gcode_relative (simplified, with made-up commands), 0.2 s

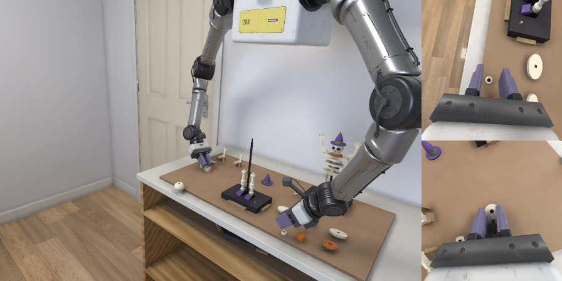R 73 -289 845, 2 79 -61, 100 -2 1, 19. L 121 236 867, 18 -68 -71, -97 -26 0, 33. Base. Camera 757 718 1366, -54 -78 -32, -83 56 5

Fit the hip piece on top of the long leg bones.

T1 G91 G1 X0.5 Y8.6 Z25.2 A1.2 B0.5 C0.5 S0.4
T2 G91 G1 X-0.4 Y0.0 Z0.1
